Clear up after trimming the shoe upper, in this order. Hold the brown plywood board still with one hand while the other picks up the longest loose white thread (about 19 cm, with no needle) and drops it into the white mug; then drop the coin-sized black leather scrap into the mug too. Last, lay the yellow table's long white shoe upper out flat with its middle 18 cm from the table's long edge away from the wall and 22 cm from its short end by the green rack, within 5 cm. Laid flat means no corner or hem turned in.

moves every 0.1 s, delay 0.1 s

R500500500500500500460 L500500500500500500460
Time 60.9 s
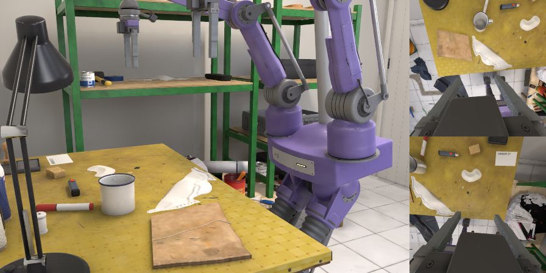C513 R440514567500600500456500590080e534469604 L503505481500600500456500590080e591460530

R504503494499499501460 L499506495500500500460
R509509485497497502460 L498517488500499500460
R516515475495495502460 L497528480500498500460
R522519466494493503460 L496537472500497500462
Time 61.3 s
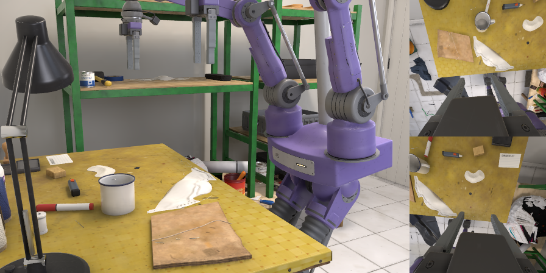C513 R444518561498600496452503588049e540466605 L502512476500600500454500589048e590460528

R524522461493493504460 L495542469500497500500
R525523460492493505466 L495544468500498500500
R525523460492492505500 L494544468500498500500
R525523460492492505500 L494543469500497500500
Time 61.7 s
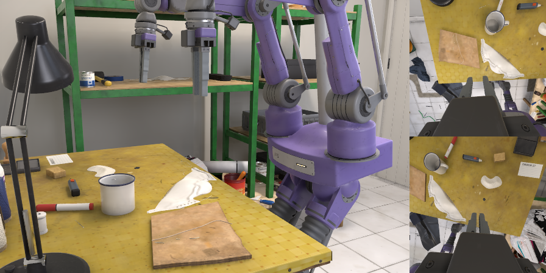C513 R456528544492598484442508581000e550461607 L500531462500600500451500587024e585464522

R525523460492493505500 L495543468499497500500
R525522461493493505500 L495543468499497500500
R525522461493492505500 L495543469500497500500
R524523460493492505500 L494543469500497500500
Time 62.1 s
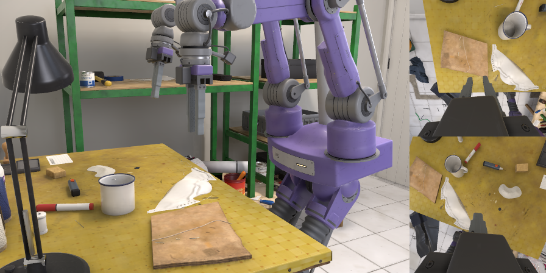C513 R467538526487595472432512572000e555459608 L498550448500600500447500585024e577470513

R524523460493493506500 L494544470
R525523460493493506500 L495544473500498500500
R525522461493493506500 L497544478500498500500
R525522461494493507500 L498545484
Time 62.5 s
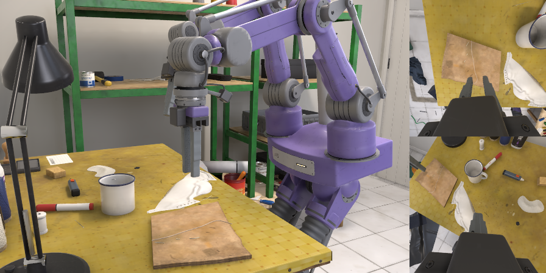C513 R478549509482590460424512563000e556459606 L496570436500600500444500583024e570480504

R525523461494493507500 L498539490499499500500
R525523460493493507500 L499530496
R525523461493494507500 L500518500
R525523461494494507500 L500507500
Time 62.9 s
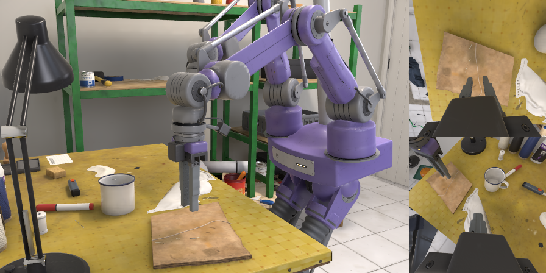C513 R491560489476582449416509553000e555461600 L496584433500600499443501582024e567485500

R525523460494493507500
R524523460494494508500
R522525462495495507500
R519527464496495507500
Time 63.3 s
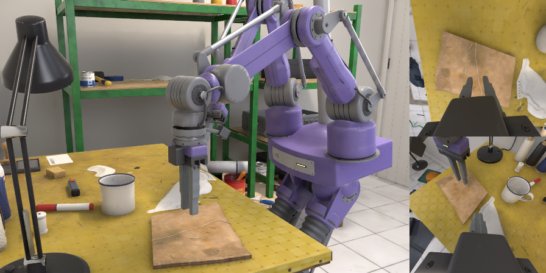C513 R502571472472575440411503545000e552466588 L496584433500600499443501582024e567486500

R513531468496496506500
R507535472497497504500
R502532479
R499525486500499500500
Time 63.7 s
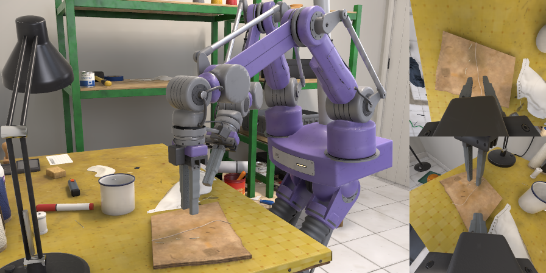C513 R505584462470571436409500542000e549476573 L496584433500600499443501582024e567486500

R498515493
R498506498
R500501500500500500500
hold
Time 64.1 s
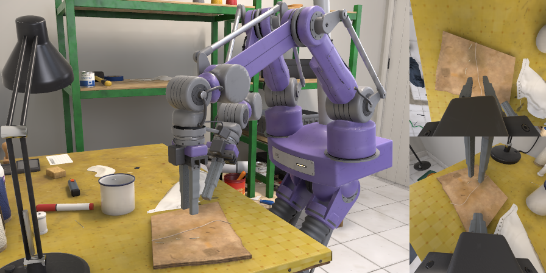C513 R504588460471571436409500541000e548479570 L496584433500600499443501582024e567486500

hold
R500501500 L500501500
R500508500 L500507500
R500515501 L500515500
R499516500 L500521500
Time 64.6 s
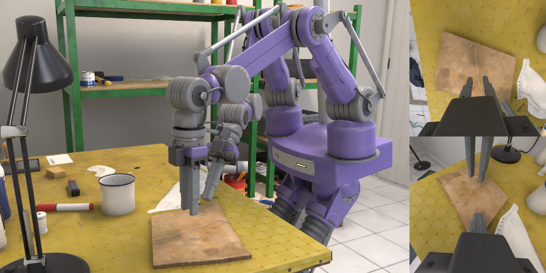C513 R504590460471571436409500541000e547481569 L496586433500600499443501582024e566487500

R500513500 L500522501
R500507500 L500518501
L500513500
L500507499
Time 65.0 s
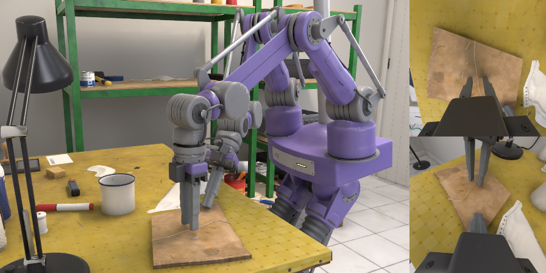C513 R504594460470570435409500541000e546482567 L496594434500600499443501582024e564490498

hold
hold
L500502499500500500476
hold
R500504500
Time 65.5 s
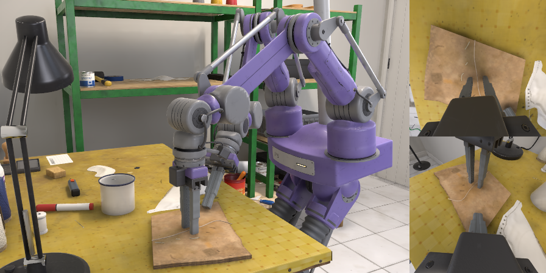C513 R504594460470570435409500541000e546482567 L496595434500600500443500582015e564490498

hold
hold
hold
hold
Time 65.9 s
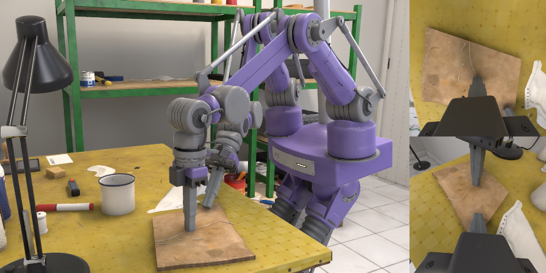C513 R504594460471570435409500541000e546482567 L496595434500600500443500582000e564490498

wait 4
L498489499
L496476500499500501500
L495465503499501502500
L494458503499501502500
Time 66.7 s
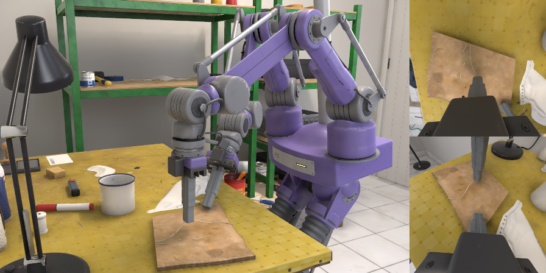C513 R504594460471570435409500541000e546482567 L495586434499600499444500583000e566486500

L492454504499501502500
L490455505499501503500
L485458509498501505500
L478461513497502506500
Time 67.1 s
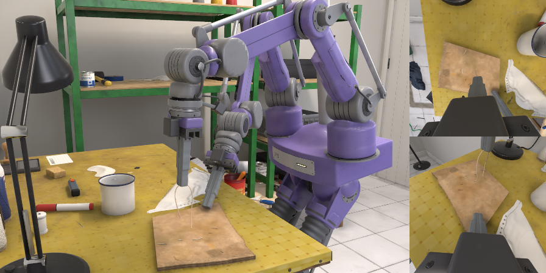C513 R504594460471570435409500541000e546482567 L490566437494600497445499584000e570479506

L470468518496503508500
L464475521495503510500
L459482524495504511500
L457487525495504511500
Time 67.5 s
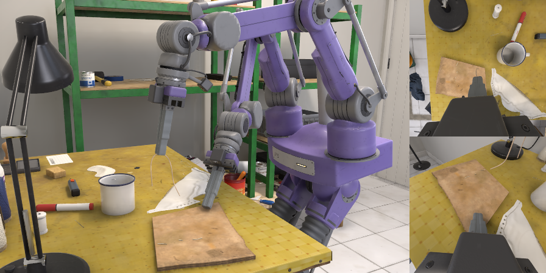C513 R504594460471570435409500541000e546482567 L475554446480597490450498586000e571475512

L456490526494504511500
L456490526493504512500
L457490525493504512500
L460490524494503510500
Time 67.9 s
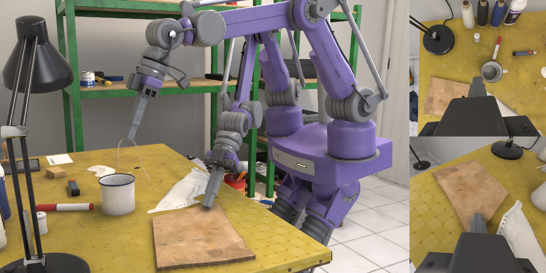C513 R504594460471570435409500541000e546482567 L455549457463591482455499589000e569474517

L468492519496502508500
L478495512497502506500
L489498505
hold
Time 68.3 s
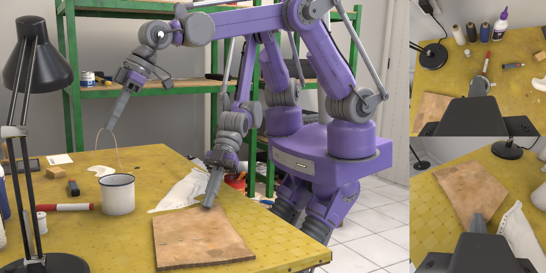C513 R504594460471570435409500541000e546482567 L445546463455587479457500591000e567475519

L499501500
hold
hold
hold
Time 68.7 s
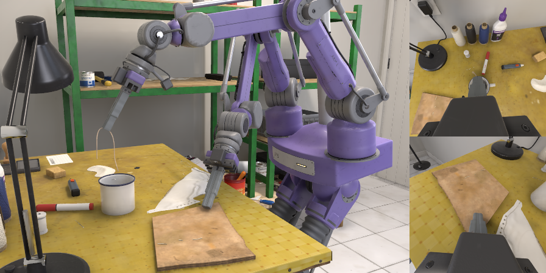C513 R504594460471570435409500541000e546482567 L445546463455587479458500591000e566475519

L500501498
hold
hold
hold
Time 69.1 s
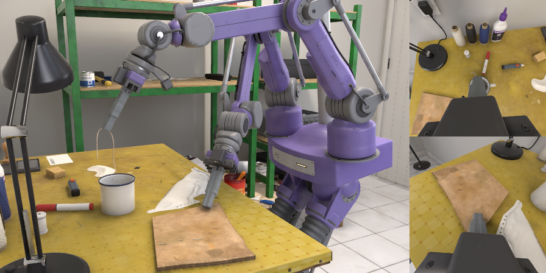C513 R504594460471570435409500541000e546482567 L445546463455587479458500591000e566475519

hold
hold
hold
hold
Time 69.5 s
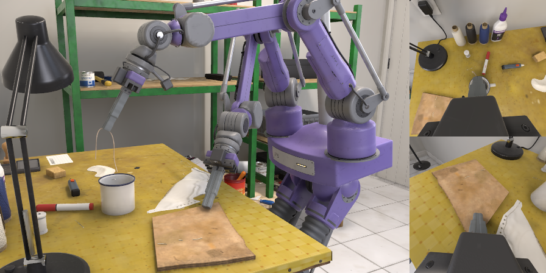C513 R504594460471570435409500541000e546482567 L445546463455587479458500591000e566475519

hold
hold
hold
hold
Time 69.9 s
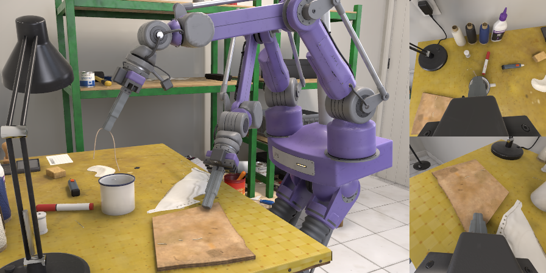C513 R504594460471570435409500541000e546482567 L445546463455587479458500591000e566475519

hold
hold
hold
hold
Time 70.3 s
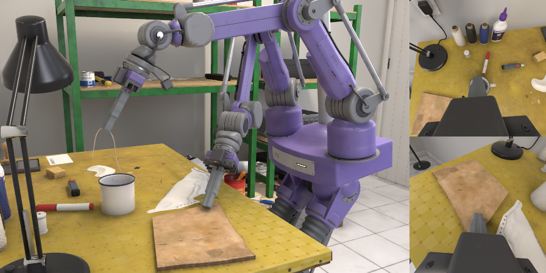C513 R504594460471570435409500541000e546482567 L445546463455587479458500591000e566475519

hold
hold
hold
hold
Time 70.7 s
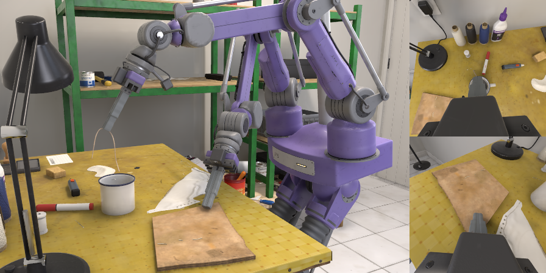C513 R504594460471570435409500541000e546482567 L445546463455587479458500591000e566475519

hold
hold
hold
hold
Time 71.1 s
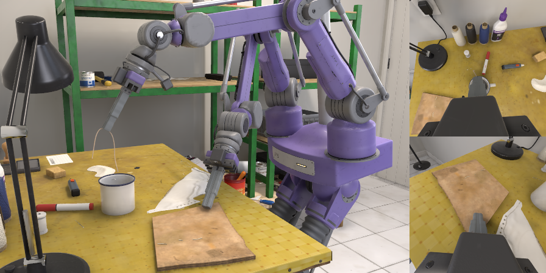C513 R504594460471570435409500541000e546482567 L445546463455587479458500591000e566475519

hold
hold
hold
hold
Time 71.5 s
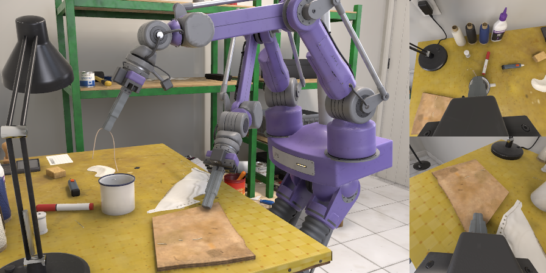C513 R504594460471570435409500541000e546482567 L445546463455587479458500591000e566475519

hold
hold
hold
hold
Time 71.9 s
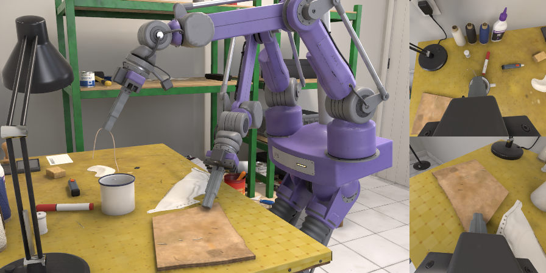C513 R504594460471570435409500541000e546482567 L445546463455587479458500591000e566475519

hold
hold
hold
hold
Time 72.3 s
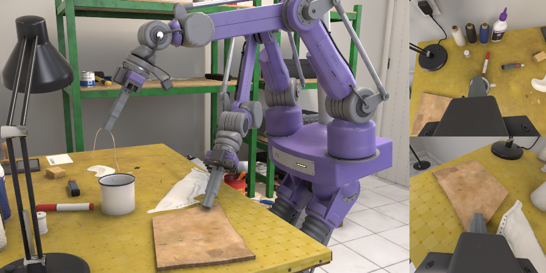C513 R504594460471570435409500541000e546482567 L445546463455587479458500591000e566475519

hold
L499505508
L498511515
L499518512
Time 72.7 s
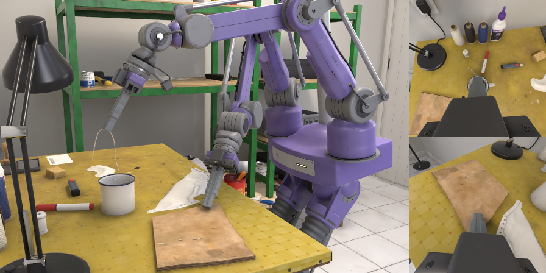C513 R504594460471570435409500541000e546482567 L445549466455587479458500591000e567475520

L501522505
L505522503
L511519504
L515516505
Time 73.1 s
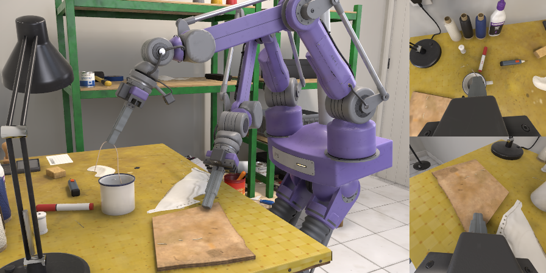C513 R504594460471570435409500541000e546482567 L447558469455587479458500591000e567474521

L516515504500500500500
L510519501
L502524499
L498525496
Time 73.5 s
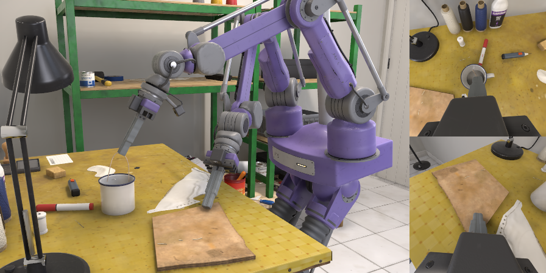C513 R504594460471570435409500541000e546482567 L451567470454586479458500591000e568473521

L497524494
L497523492
L497522492
L497520492
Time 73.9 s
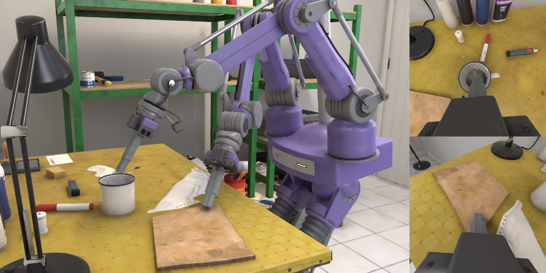C513 R504594460471570435409500541000e546482567 L450576467455586479458500591000e563478518

L497517493
L498510496
hold
hold
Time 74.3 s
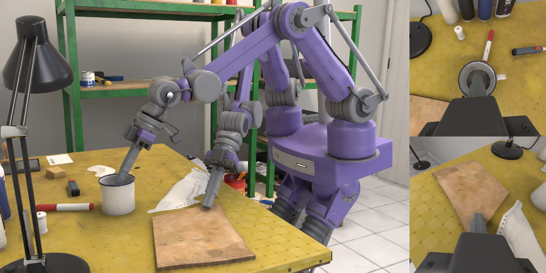C513 R504594460471570435409500541000e546482567 L450581465455587479458500591000e561481517

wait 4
L499500500
hold
hold
hold
L500501500500500500520
hold
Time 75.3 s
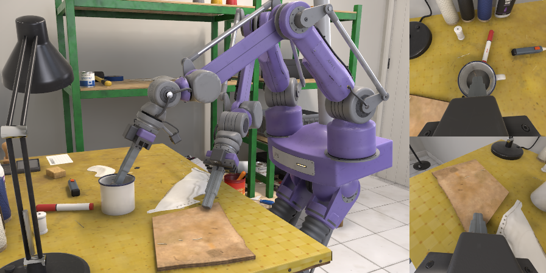C513 R504594460471570435409500541000e546482567 L450580465455587479458500591000e561481517

hold
hold
hold
L500500499
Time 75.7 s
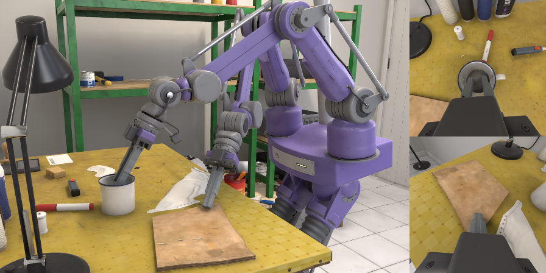C513 R504594460471570435409500541000e546482567 L450580465455587479458500591020e561480517

hold
hold
hold
R500494507502499500500 L501492501
R501483515504498500500 L503482501
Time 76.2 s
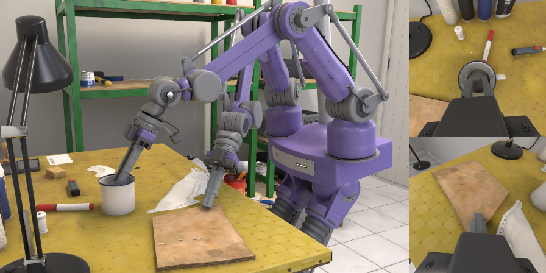C513 R504592462471571436408499540000e547481568 L450578465455587479458500591020e562480517

R501473525505497501500 L505477502
R501470534506496502500 L505477503
R499476542509494502500 L505476503
R497485548511492502500 L504477505
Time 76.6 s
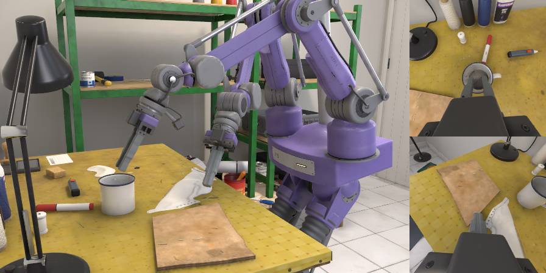C513 R504581476473576441406493534000e550470582 L452569466455587479458500591020e567475520

R496493550511491502500 L503479516500501498500
R496498552512491501500 L502484529501502495500
R495499553512490501500 L499494541502503492500
R495499552512490501500 L496503549502503491500
